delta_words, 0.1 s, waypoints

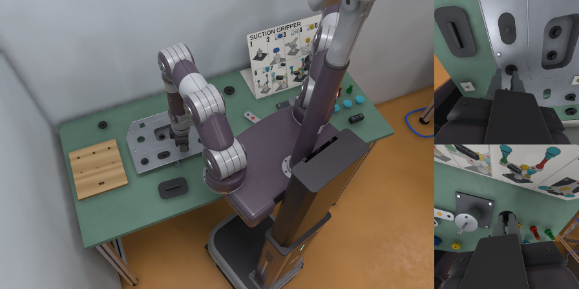R 417 1250 1135, 1 100 1, 67 -1 74, 11. L -133 1265 790, -1 100 0, -3 0 100, 23. Base. Camera 1365, 0 85 53, 100 0 0

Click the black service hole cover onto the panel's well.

R left 75 up 10 near 14 tipnear 1 close 11 L left 6 up 1 near 19 ccw 2 B501500500
